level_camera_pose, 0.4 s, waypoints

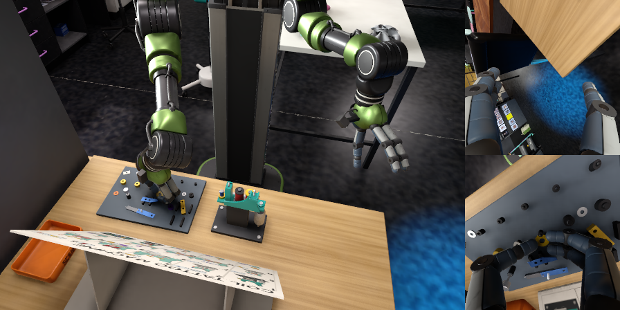R -192 673 497, -3 100 2, 82 4 -57, 12, tips 0 -15 129, 12 13 131, -12 14 131. L 342 525 480, 20 72 -66, -21 70 69, 126, tips 0 75 145, 12 -74 147, -12 -74 147. Base. Camera 1533, 1 72 69, 100 -1 0
R452668374497600502582504443012t500500500i500500500m500500500 L586631370520572434479570569126t500500500i500500500m500500500 B500500500

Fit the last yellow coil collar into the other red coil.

R452669374497600502582504443005t500503498i500498499m500498499
